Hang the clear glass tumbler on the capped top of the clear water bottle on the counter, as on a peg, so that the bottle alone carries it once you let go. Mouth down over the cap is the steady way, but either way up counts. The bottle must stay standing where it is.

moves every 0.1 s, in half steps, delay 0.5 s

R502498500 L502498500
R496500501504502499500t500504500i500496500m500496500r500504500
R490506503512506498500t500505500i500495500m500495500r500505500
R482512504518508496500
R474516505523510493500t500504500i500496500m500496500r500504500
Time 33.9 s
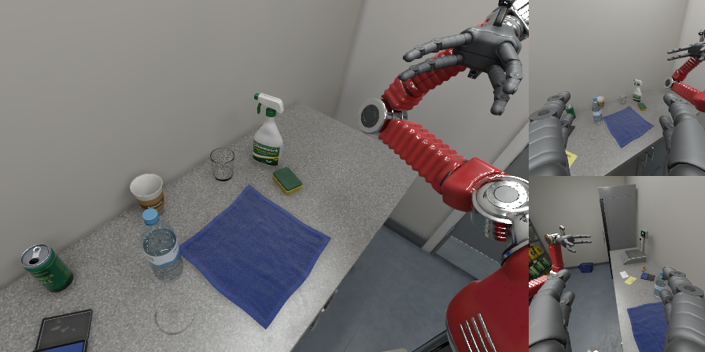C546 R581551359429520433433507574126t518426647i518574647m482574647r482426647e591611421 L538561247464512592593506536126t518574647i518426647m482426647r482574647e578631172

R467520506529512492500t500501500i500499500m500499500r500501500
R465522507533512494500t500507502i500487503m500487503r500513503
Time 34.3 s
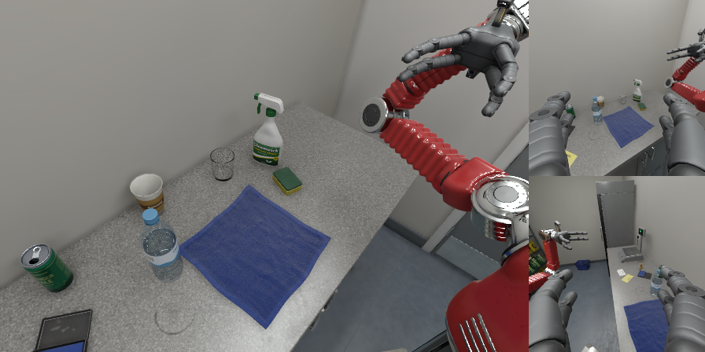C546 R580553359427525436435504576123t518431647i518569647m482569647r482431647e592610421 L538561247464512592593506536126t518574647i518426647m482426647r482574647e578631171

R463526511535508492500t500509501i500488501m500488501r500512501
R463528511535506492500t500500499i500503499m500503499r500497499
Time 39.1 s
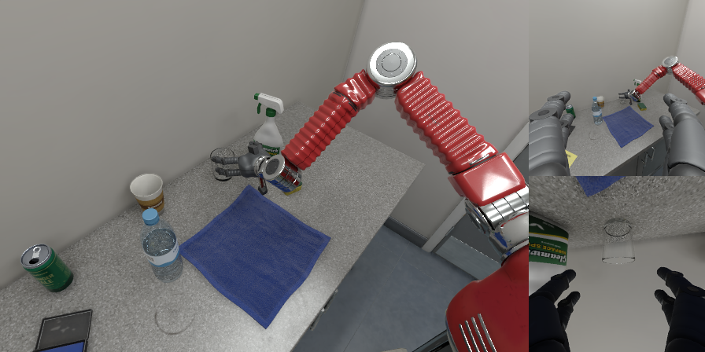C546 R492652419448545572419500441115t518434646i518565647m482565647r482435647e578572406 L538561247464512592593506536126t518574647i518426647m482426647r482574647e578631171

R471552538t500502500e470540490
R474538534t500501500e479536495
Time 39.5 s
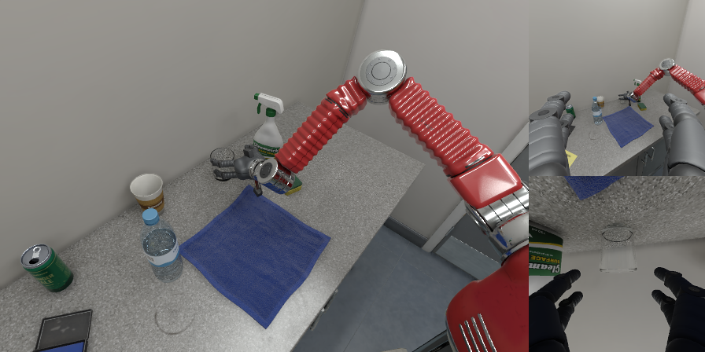C546 R488660424448545572419500442103t518441646i518560646m482560646r482440646e574575405 L538561247463512592593506536126t518574647i518426647m482426647r482574647e578631171

R492508515t500501500i500501500m500501500r500499500
hold
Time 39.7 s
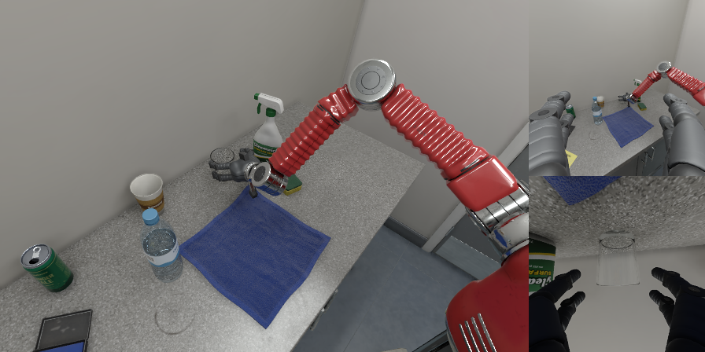C546 R485667428448545573419500442099t518442647i518557646m482557646r482443646e570579403 L538561247463512592593506536126t518574647i518426647m482426647r482574647e578631171

R500498502
hold
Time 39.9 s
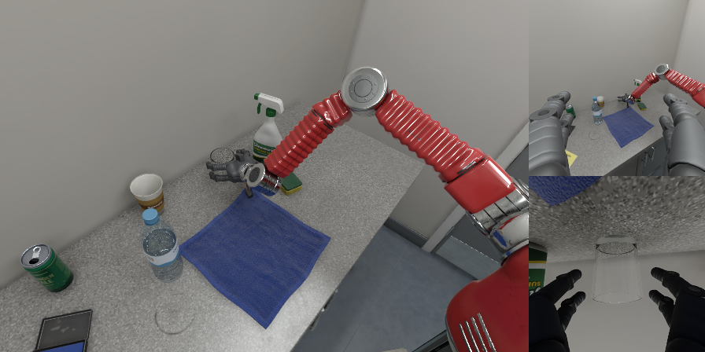C546 R482671431448545573419500442098t518443647i518556646m482556646r482444646e568583402 L538561247463512592593506536126t518574647i518426647m482426647r482574647e578631171

hold
hold
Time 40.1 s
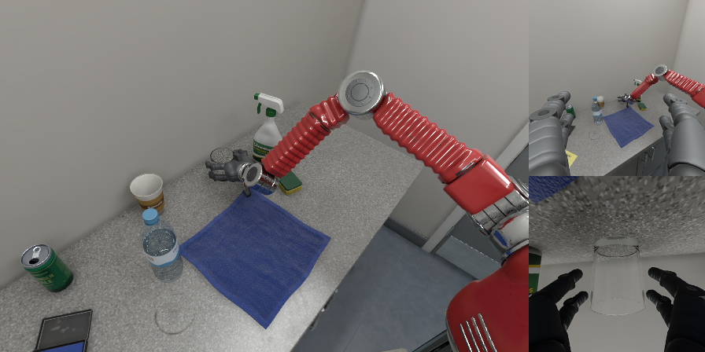C546 R481673433448545572419500442094t518443647i518553647m482553647r482447647e566585402 L538561247463512592593506536126t518574647i518426647m482426647r482574647e578631171

hold
R502494500
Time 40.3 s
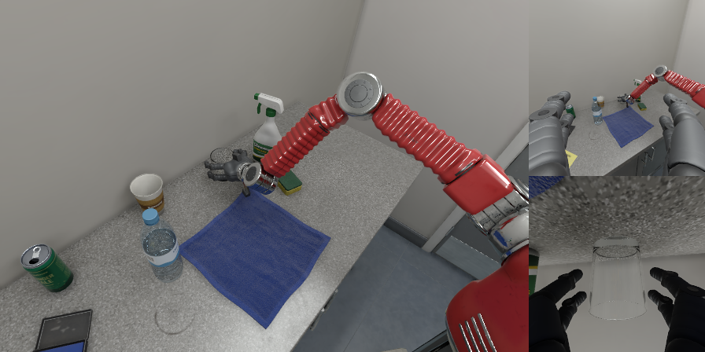C546 R480673434448545572419500442095t518444647i518555647m482555647r482445647e566586402 L538561247464512592593506536126t518574647i518426647m482426647r482574647e578631171

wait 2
R504496501
hold
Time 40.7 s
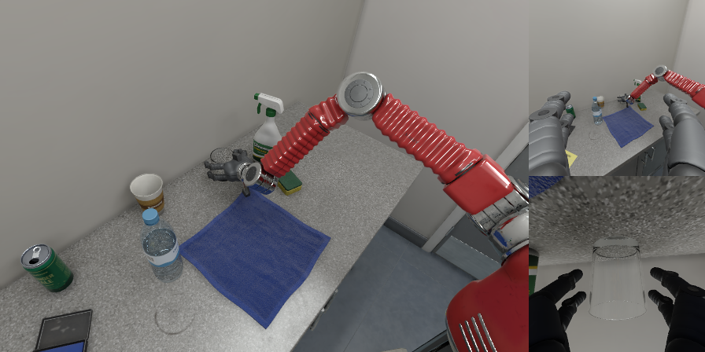C546 R480673434448545572419500442095t518444647i518556647m482556647r482444647e566586402 L538561247464512592593506536126t518574647i518426647m482426647r482574647e578631171

Rt500501500i500499500m500499500r500501500
R502498500t500504500i500496500m500496500r500504500
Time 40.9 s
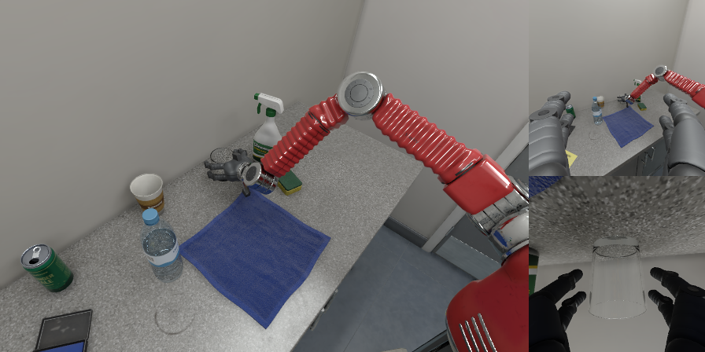C546 R480673434448545572419500442095t518444647i518556647m482556647r482444647e566586402 L538561247464512592593506536126t518574647i518426647m482426647r482574647e578631171

Rt500505500i500495500m500495500r500505500
Ri500495500m500495500r500505500
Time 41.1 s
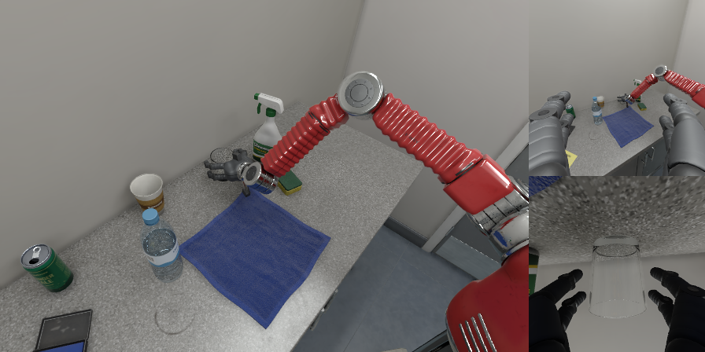C546 R480673434448545572419500442095t518444647i518556647m482556647r482444647e566585402 L538561247464512592593506536126t518574647i518426647m482426647r482574647e578631171

Rt500503500i500495500m500495500r500505500
Ri500495500m500495500r500505500
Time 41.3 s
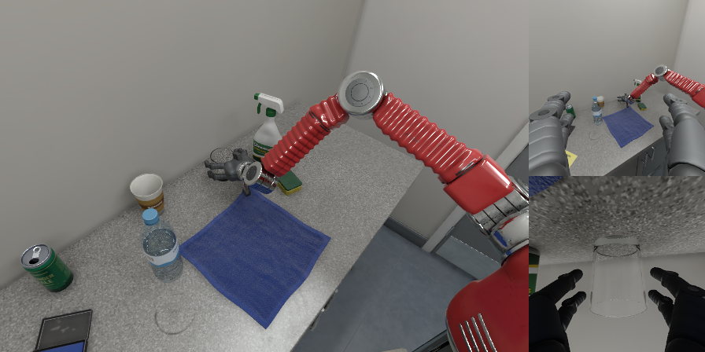C546 R481672434448545572419500442095t518444647i518555647m482555647r482445647e567585402 L538561247464512592593506536126t518574647i518426647m482426647r482574647e578631171

Rt500502500i500495500m500495500r500505500
Rt500503500i500495500m500495500r500505500
Rt500503500i500495500m500495500r500505500
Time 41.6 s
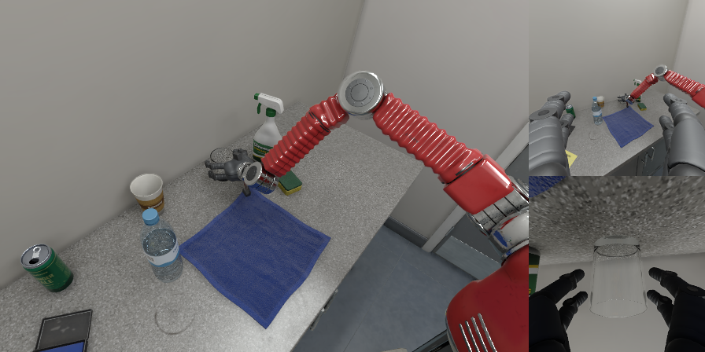C546 R481672434448545572419500442089t518447647i518553647m482553647r482447647e566585402 L538561247464512592593506536126t518574647i518426647m482426647r482574647e578631171

Rt500504500i500495500m500495500r500505500
Rt500504500i500495500m500500501r500500501
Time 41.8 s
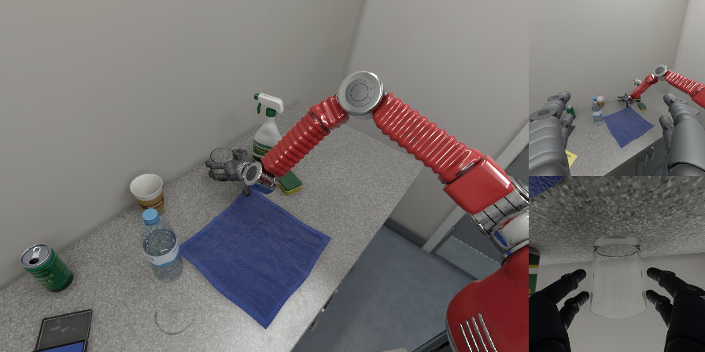C546 R481672434448545572419500442085t518449647i518550647m482550647r482450646e566585402 L538561247464512592593506536126t518574647i518426647m482426647r482574647e578631171

Ri500499500m500501500r500500501
Rt500504500r500501500
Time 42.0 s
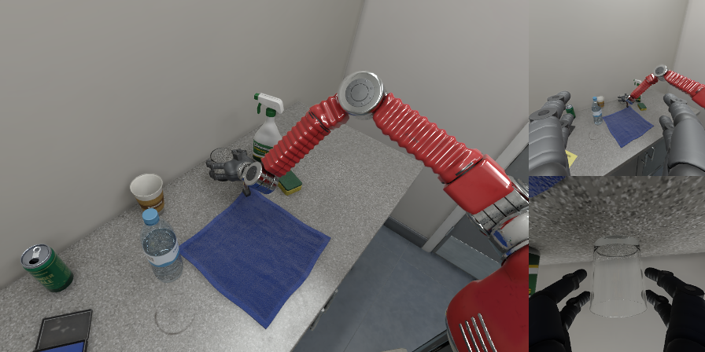C546 R481672434448545572419500442081t518450647i518547646m482547646r482453646e566585402 L538561247464512592593506536126t518574647i518426647m482426647r482574647e578631171

Rt500505500i500501500r500499500
Rt500501500i500497500m500498500r500501500
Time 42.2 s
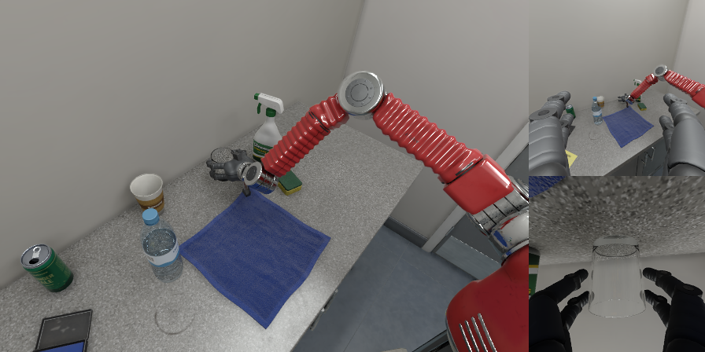C546 R481672434448545572419500442076t518452647i518544646m482545646r482455646e566585402 L538561247464512592593506536126t518574647i518426647m482426647r482574647e578631171

Rt500509499i500482498m500483499r500515499
Rt500518497i500468494m500469495r500529495
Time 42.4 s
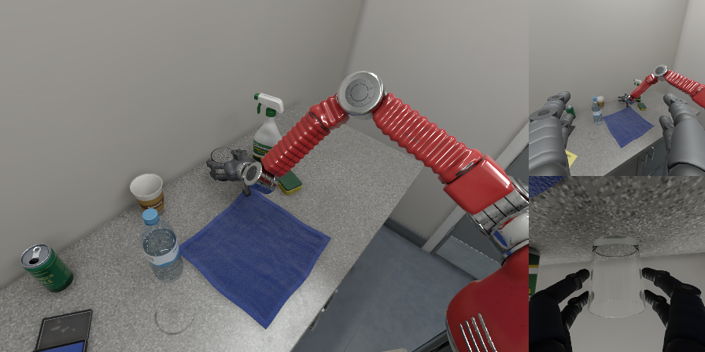C546 R481672434448545572419500442071t518455647i518542647m482545647r482455647e566585402 L538561247464512592593506536126t518574647i518426647m482426647r482574647e578631171

Rt500525495i500464490m500464492r500535492
Ri500466491m500467492r500535492
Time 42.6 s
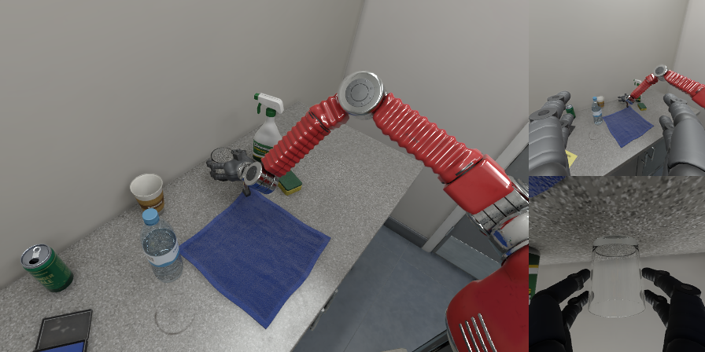C546 R481672434448545572419500442070t518456647i518543647m482546647r482454647e566585402 L538561247464512592593506536126t518574647i518426647m482426647r482574647e578631171

hold
hold
R500474500i500466491
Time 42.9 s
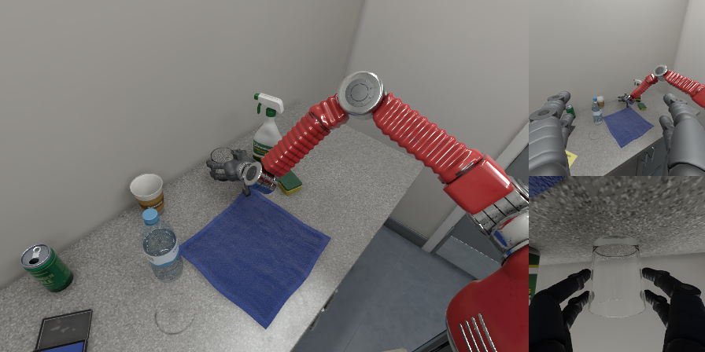C546 R481672434448545572419500442068t518457647i518541646m482544647r482455647e566585402 L538561247464512592593506536126t518574647i518426647m482426647r482574647e578631171

R500450498498498502500
R499426492491496509500
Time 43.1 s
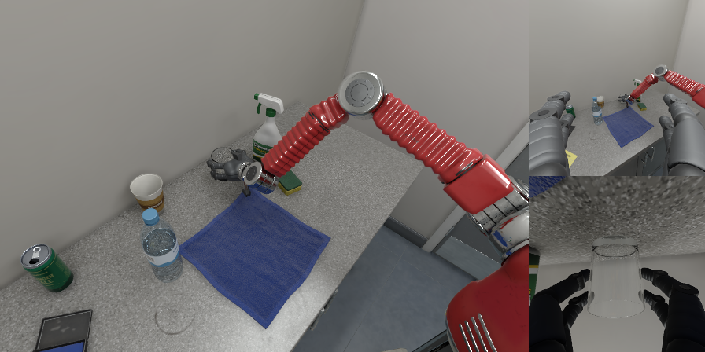C546 R481672434448546572419500442066t518458647i518539646m482542647r482456647e566585402 L538561247464512592593506536126t518574647i518426647m482426647r482574647e578631171

R502418486486494514500e561470539
R500420484478492517500e570482546
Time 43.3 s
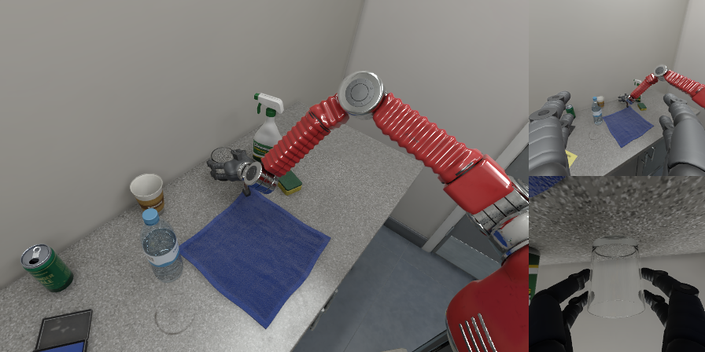C546 R481672434448546572419500442066t519458647i518539646m482542646r482456647e566585402 L538561247464512592593506536126t518574647i518426647m482426647r482574647e578631171

R498428482474490519500e575498549
R495442478471490522500e568508544
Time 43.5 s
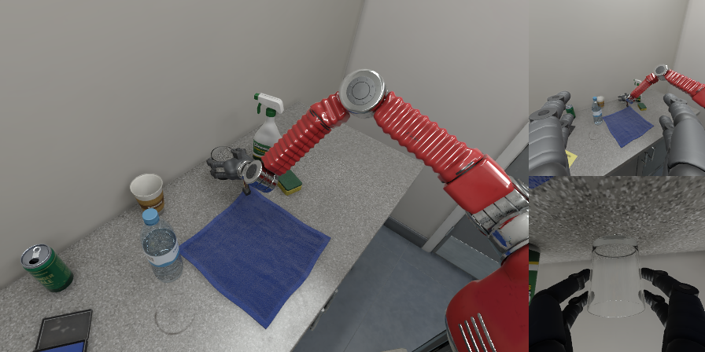C546 R480670434448546572419500441066t519458647i518539646m482542646r482456647e567584402 L538561247464512592593506536126t518574647i518426647m482426647r482574647e578631171

R497450478471490522500
R495454478469490522500
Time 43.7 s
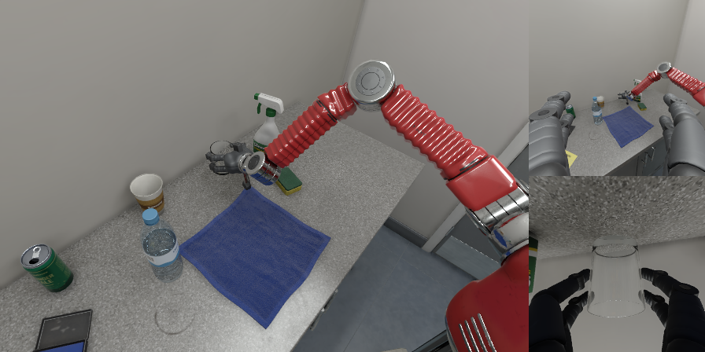C546 R480662433445547569420495440066t519458647i518539646m482542646r482456647e571581405 L538561247464512592593506536126t518574647i518426647m482426647r482574647e578631171

R495460476468492520500
R495460474466494518500
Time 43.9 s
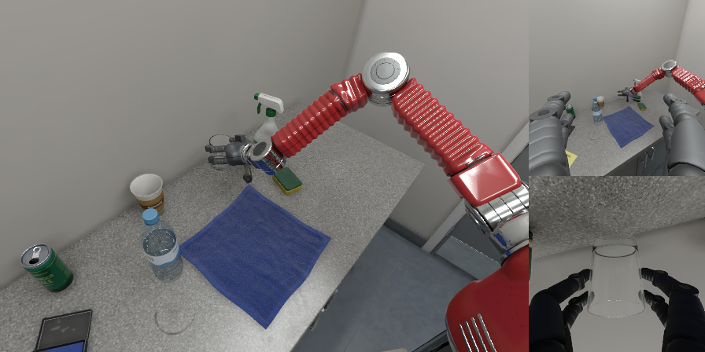C546 R480656431441548565422487439066t519458647i518539646m482542646r482456647e579578410 L538561247464512592593506536126t518574647i518426647m482426647r482574647e578631172

R495462474468496518500
R494464472466496518500
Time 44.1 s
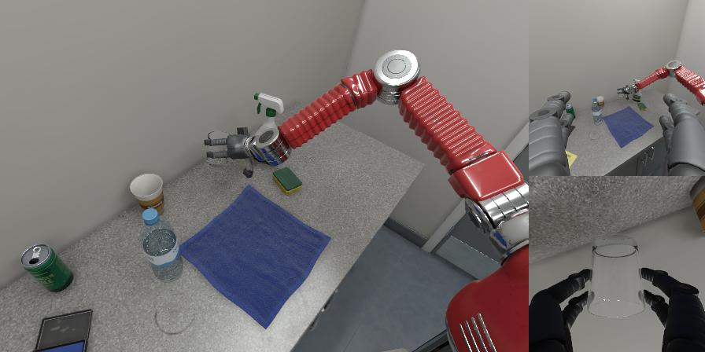C546 R479649428434550555427471438065t519458647i518539646m482542646r482456647e586579414 L538561247464512592593506536126t518574647i518426647m482426647r482574647e578631172

R494466470466496516500
R494468469464496515500
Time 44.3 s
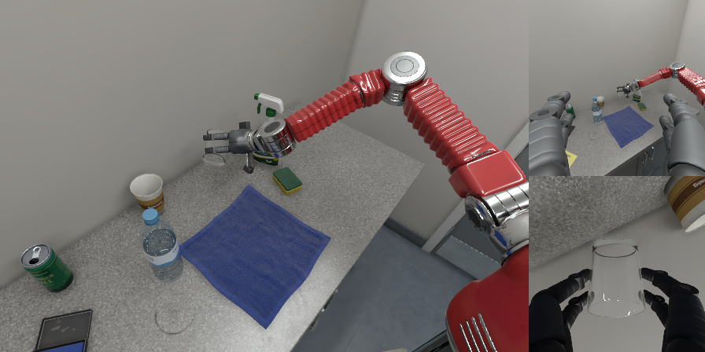C546 R478645425428551547432459440065t519458647i518539646m482542646r482456647e592582418 L538561247464512592593506536126t518574647i518426647m482426647r482574647e578631172

R494468469464498515500
R494470469464498515500
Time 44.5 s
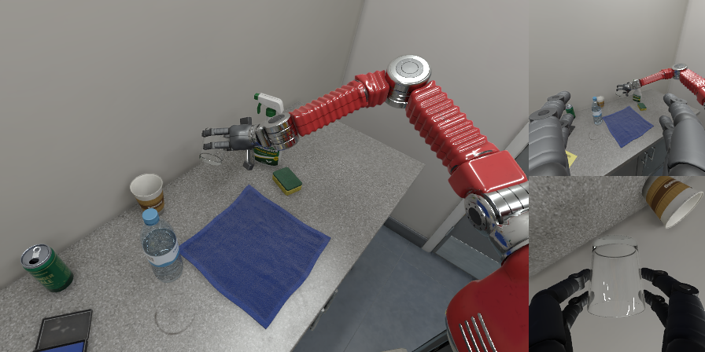C546 R477641423424552539436447444065t519458647i518539646m482542646r482456647e597585421 L538561247464512592593506536126t518574647i518426647m482426647r482574647e578631171

R492472469466498514500
R492474467464498515500
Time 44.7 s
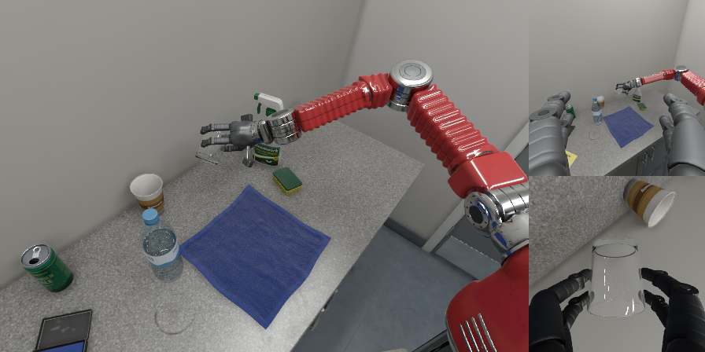C546 R476638419420551531440437451065t519458647i518539646m482542646r482456647e600588423 L538561247464512592593506536126t518574647i518426647m482426647r482574647e578631171

R492474467463500513500
R492474467463500513500
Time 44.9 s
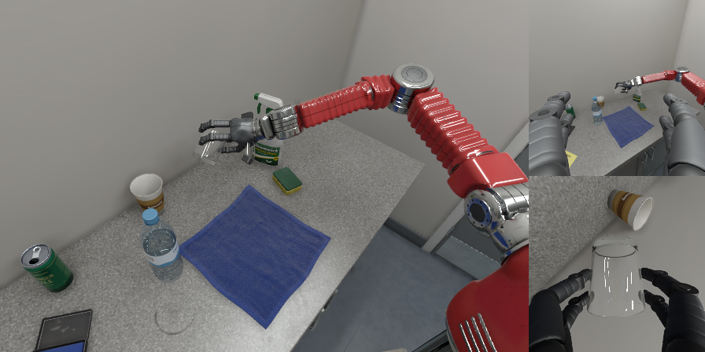C546 R476635417418551526443430457065t519458647i518539646m482542646r482456647e602591424 L538561247464512592593506536126t518574647i518426647m482426647r482574647e578631171

R492476465463500513500
R493478463463500511500
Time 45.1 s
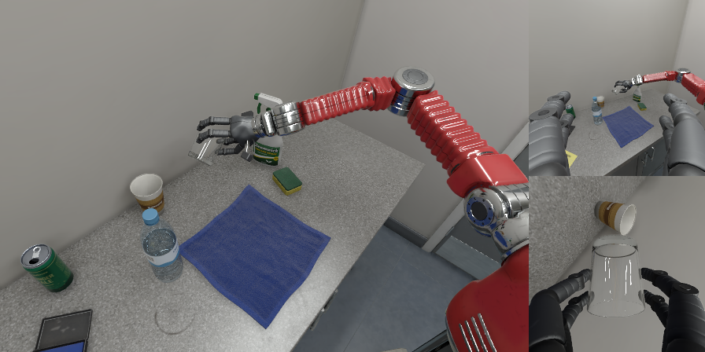C546 R475632412414549517448420469065t519458647i518539646m482542646r482456647e604593424 L538561247464512592593506536126t518574647i518426647m482426647r482574647e578631171

R491478463463500511500
R491478463463498511500
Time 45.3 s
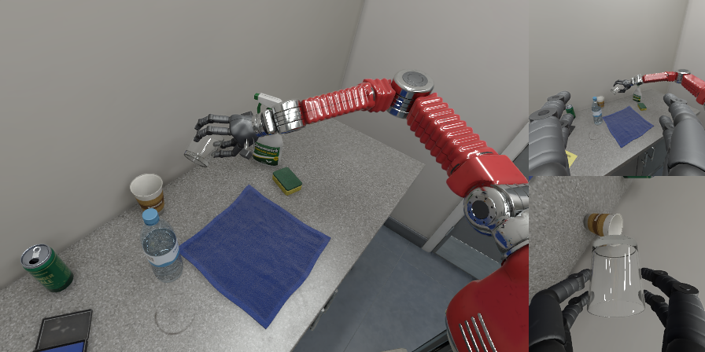C546 R474630409412546510453414479065t519458647i518539646m482542646r482456647e604595425 L538561247464512592593506536126t518574647i518426647m482426647r482574647e578631171

R491478463461500511500
R491478463463500511500
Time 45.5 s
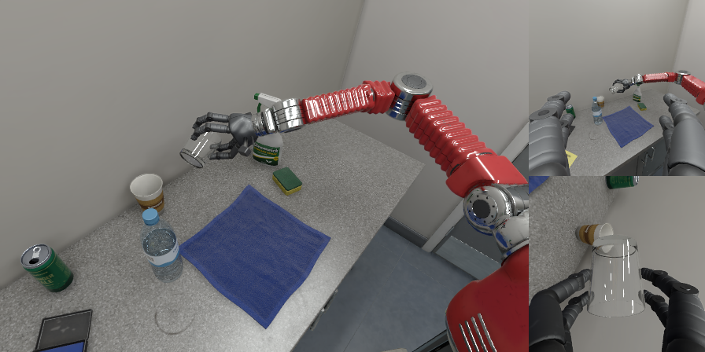C546 R473628406410544506456411488065t519458647i518539646m482542646r482456647e604597425 L538561247464512592593506536126t518574647i518426647m482426647r482574647e578631171

R491480463463500511500
R491482463463500509500
